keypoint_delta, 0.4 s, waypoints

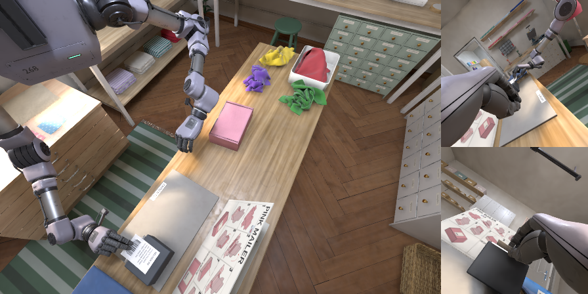R -342 778 50, 87 37 -33, 35 -93 -13, 0, tips 15 42 124, 21 54 124, 5 53 125, -12 43 55, -28 40 51. L -168 697 399, -22 91 -36, 48 42 77, 0, tips 14 -42 123, 21 -51 126, 5 -50 125, -11 -51 121, -29 -52 110. Base. Camera 1669, -2 87 50, 100 2 0

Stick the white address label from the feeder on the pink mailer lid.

R453460529498505501501496500t501508497i500497499m500495498r500500500l500499501 L498501501501499500501499500t501498500i500503499m500501499r500500500 B500500500
